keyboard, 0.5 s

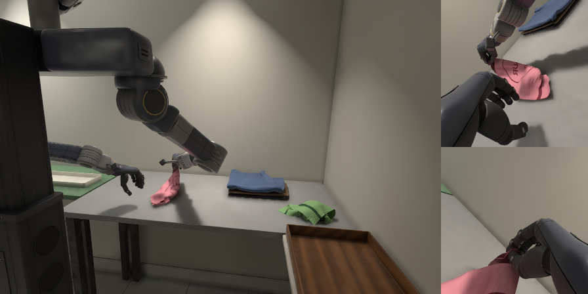R -233 392 1265, -19 82 54, -27 -58 77, 0, tips 16 50 120, 23 59 126, 4 56 124, -12 52 122, -27 55 109. L -351 392 972, 16 96 22, -57 27 -78, 39, tips 15 -20 124, 21 -74 125, 4 -74 125, -13 -74 122, -28 -76 110. Base. Camera 1259, 0 21 98, 100 -2 0

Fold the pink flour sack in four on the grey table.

L> d56 f28 w1 k2 q5 j2 x1 index 0 1 1
